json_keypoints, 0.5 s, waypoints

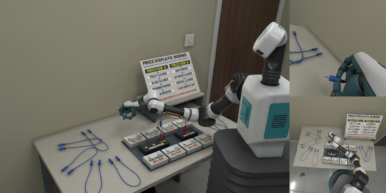R 571 -459 101, 36 -1 -93, 83 -46 32, 1, tips 17 34 106, 19 56 108, 7 45 63, -10 43 56, -22 41 51. Base. Camera 565 958 899, -7 -90 -42, -100 7 2
{"arm": {"points": [528.0, -457.8, 213.2, 562.5, -453.9, 97.8, 580.0, -463.6, 104.7], "thumb": [17.3, 34.3, 106.2], "index": [19.1, 56.1, 107.8], "middle": [6.7, 44.9, 62.6], "ring": [-9.9, 42.8, 55.9], "little": [-21.6, 41.3, 51.0]}, "base": [0.0, 0.0, 0.000]}

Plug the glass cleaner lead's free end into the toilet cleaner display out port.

{"arm": {"points": [509.6, -436.7, 224.4, 544.9, -455.5, 110.9, 563.1, -458.1, 118.7], "thumb": [17.8, 40.1, 103.4], "index": [19.9, 50.9, 104.8], "middle": [6.7, 44.9, 62.5], "ring": [-10.0, 42.2, 56.1], "little": [-21.3, 41.3, 51.0]}, "base": [-0.1, 0.2, -0.001]}
